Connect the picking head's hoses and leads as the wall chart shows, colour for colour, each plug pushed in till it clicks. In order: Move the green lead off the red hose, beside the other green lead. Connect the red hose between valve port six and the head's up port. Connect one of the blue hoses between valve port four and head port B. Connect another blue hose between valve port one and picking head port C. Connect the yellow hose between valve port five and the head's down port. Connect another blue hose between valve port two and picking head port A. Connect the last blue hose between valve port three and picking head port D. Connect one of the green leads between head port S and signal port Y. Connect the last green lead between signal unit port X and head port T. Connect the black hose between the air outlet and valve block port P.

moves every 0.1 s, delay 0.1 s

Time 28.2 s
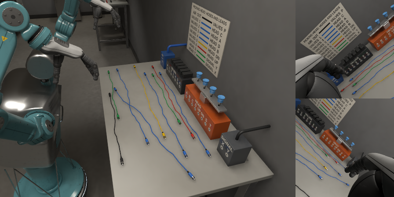C536 R447580391500600500596500529096t515488623i521606624m504606625e393589353 L452577511500600500404500470096t515512623i521394624m504394625e393584533

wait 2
L500501500
R501501500e499498496 Le500498505
Re497496494 Le499496507
Re496495493 L500500500e498494508
Re497494492 Le499495509
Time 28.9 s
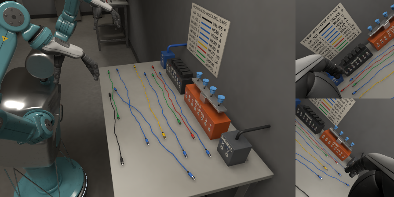C536 R447580391500600500596500529096t515488623i521606624m504606625e393588352 L452577511500600500404500471096t515512623i521394624m504394625e392583535

Re496493491 Le498494510
Re495492490 L501501500e498492510
Re495491489 Le497491511
R500501500e495490489 Le497490511
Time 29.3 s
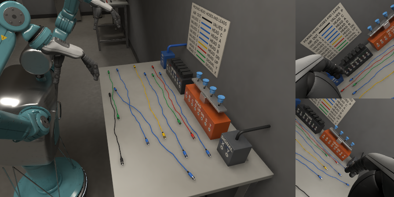C536 R447580391500600500596500529096t515488623i521606624m504606625e391585348 L452577511500600500404500471096t515512623i521394624m504394625e392581539

Re495490488 Le496490511
Re495489488 Le496489511
Re495488488 Le495488511
Re495487489 Le495488510
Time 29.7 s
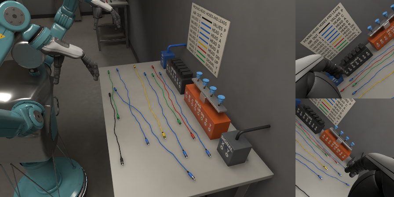C536 R447580391500600500596500529096t515488623i521606624m504606625e389581343 L452577511500600500404500471096t515512623i521394624m504394625e390576543

Re495488489 Le496489509
Re496488490 Le496489508
Re496488490 Le495489508
Re496488491 Le495488507
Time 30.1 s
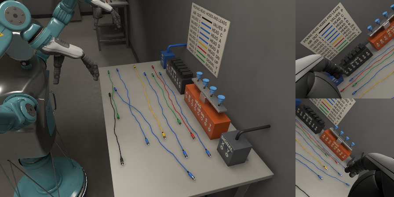C536 R447580391500600500596500529096t515488623i521606624m504606625e387575339 L452577511500600500404500471096t515512623i521394624m504394625e388571547

Re497488491 Le495488507
Re497488491 Le495488507
Re497487491 L500500500e495488506
Re497487492 Le495488506
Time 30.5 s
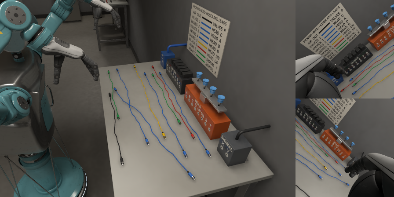C536 R447580391500600500596500529096t515488623i521606624m504606625e385570335 L452578511500600500404500471096t515512623i521394624m504394625e386566550

Re497487492 Le496488505
R500500500e498487492 L500500500e496487505
Re498487492 L500499500e495486505
Re498487493 Le495486505
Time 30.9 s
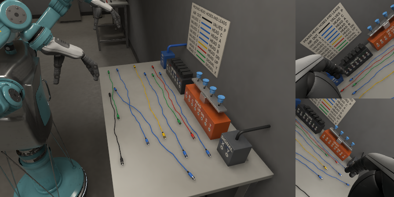C536 R447580391500600500596500529096t515488623i521606624m504606625e384565332 L452578511500600500404500471096t515512623i521394624m504394625e384561552

Re498489494 Le496488504
R500500500e499491495 L500500500e497491503
R500499500e499493496 Le498493502
Re499494497 Le498494502
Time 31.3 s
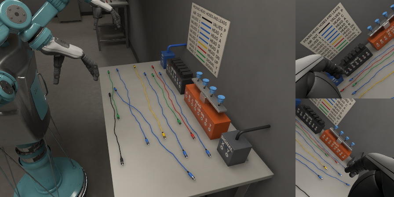C536 R447580391500600500596500529096t515488623i521606624m504606625e384560329 L452577511500600500404500471096t515512623i521394624m504394625e382556554

R499499500e499495498 Le498494501
Re499496498 L499499500
L499499500
hold
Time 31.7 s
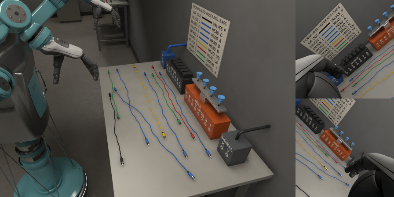C536 R447580391500600500596500529096t515488623i521606624m504606625e383558328 L452577511500600500404500471096t515512623i521394624m504394625e381554554

hold
hold
hold
hold
R502501498
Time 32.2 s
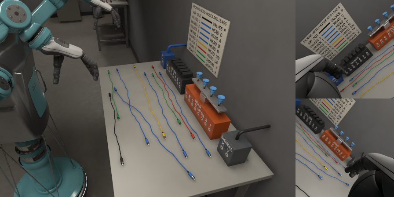C536 R447580391500600500596500529096t515488623i521606624m504606625e383557328 L452577511500600500404500471096t515512623i521394624m504394625e381553554

R504505494501502500500
R507510490503503501500
R511516486503504502500
R514522485504505502500e513529490
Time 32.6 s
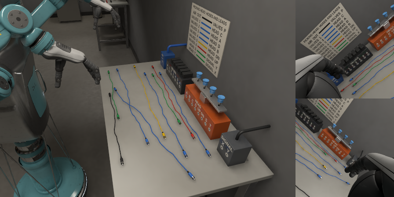C536 R449583388499600503596500527096t515488623i521606624m504606625e384561326 L452577511500600500404500471096t515512623i521394624m504394625e381553554

R516528486504505503500e517537489
R518534489504505503500e520541492
R519540494504505504500e523544496
R520544502504503504500e527547500
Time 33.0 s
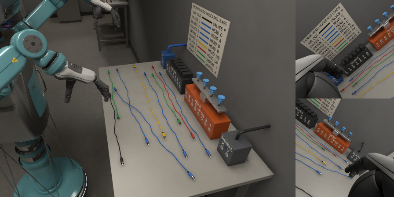C536 R456595383495599509598503520096t515488623i521606624m504606625e391575323 L452577511500600500404500471096t515512623i521394624m504394625e381553554

R519546511503502504500e531547507
R518546521501500504500e535549513
R517547530500499504500e537546520
R514547540498498502500e538544526
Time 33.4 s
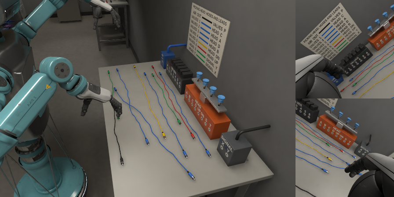C536 R463615389489598513598509518096t515488623i521606624m504606625e403595325 L452577511500600500404500471096t515512623i521394624m504394625e381553554

R510548547496498501500e538541533
R506545553495498500500e536536536
R501539555495497498500e532530538
R496532555495496496500e528526539
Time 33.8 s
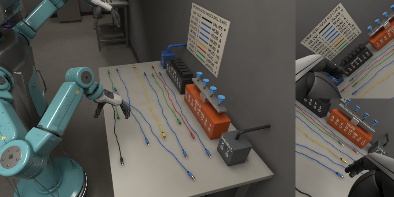C536 R467634409486599507597512520096t515488623i521606624m504606625e419613338 L452577511500600500404500471096t515512623i521394624m504394625e381553554

R493525552496496494500e523521538 L500500500
R491518547497496493500e519515535
R490513541498496494500e515512530
R491508533499496495500e512508525
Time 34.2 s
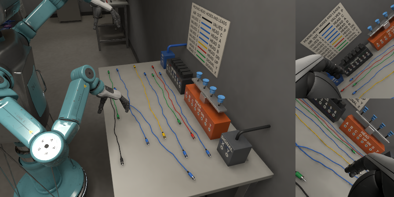C536 R464644430494600501597505525096t515488623i521606624m504606625e429622354 L452577511500600500404500471096t515512623i521394624m504394625e381553554

R493504524499497495500e508505519
R495503515500498497500e505503511
R497501507e502502505
hold
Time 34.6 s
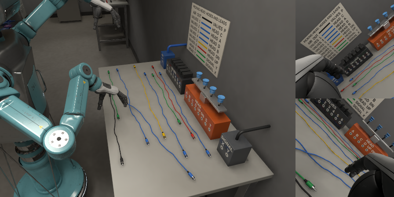C536 R462646439500600500596500529096t515488623i521606624m504606625e433624363 L452577511500600500404500471096t515512623i521394624m504394625e381553554

hold
hold
L500501500
L501503501499501500500
L502507504497501501500
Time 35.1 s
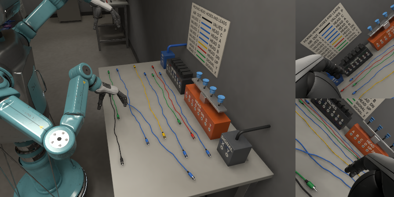C536 R462646439500600500596500529096t515488623i521606624m504606625e433624363 L452577511500600500404500471096t515512623i521394624m504394625e381553554

L503512507496502501500e502515510
L504517510495502501500e502521514
L505521512493503501500e501526517
L505525515492503501500e498531520
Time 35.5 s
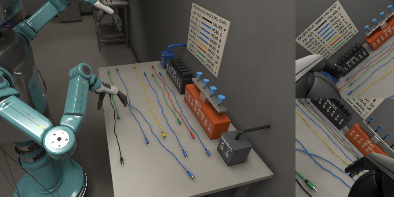C536 R462646439500600500596500529096t515488623i521606624m504606625e433624363 L453583514499600494404497473096t515512623i521394624m504394625e382559558

L504530518491503500500e495535522
L503533523491502500500e492539523
L501535526490501500500e487541523
L498539530491500499500e482543523
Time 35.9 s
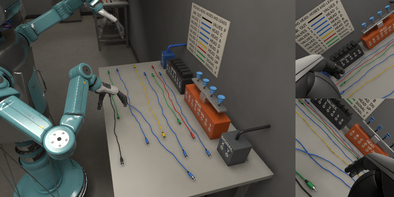C536 R462646439500600500596500529096t515488623i521606624m504606625e433624363 L455596521498598481403494478096t515512623i521394624m504394625e380573567

L495540533492499499500e478543521
L492542536494498499500e472541520
L488543538495497498500e467538518
L484543540497496498500e462534516
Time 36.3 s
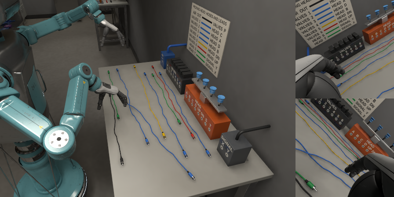C536 R462646439500600500596500529096t515488623i521606624m504606625e433624363 L452613535500596470403493477096t515512623i521394624m504394625e371591576

L480541542500495498500e460529513
L476538541502495499500e459523510
L473535540504496500500e458516508
L472531538506497500500e459508506
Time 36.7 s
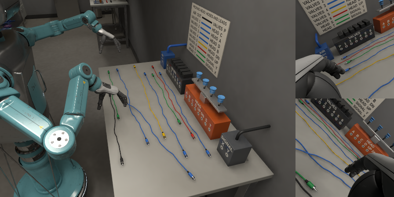C536 R462645439500600500596500529096t515488623i521606624m504606625e433624363 L443629552505595471405495470096t515512623i521394624m504394625e354603581

L471528535508498500500e461503504
L471523532509498501500e463498503
L472518528509499502500e468493502
L475514524509500502500e475492500
